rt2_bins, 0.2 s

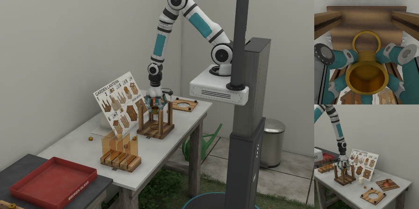R 442 35 145, 1 0 -100, 81 59 0, 50, tips 0 -33 147, 32 -10 147, 20 27 147, -19 26 146, -31 -10 146. Base. Camera -481 1839 1073, 41 -82 -41, -89 -45 -1

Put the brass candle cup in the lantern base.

0 127 128 107 128 128 128 199 128 128 128 128 128 128 128 128 128 128 128 128 128 128 128 128 128 128
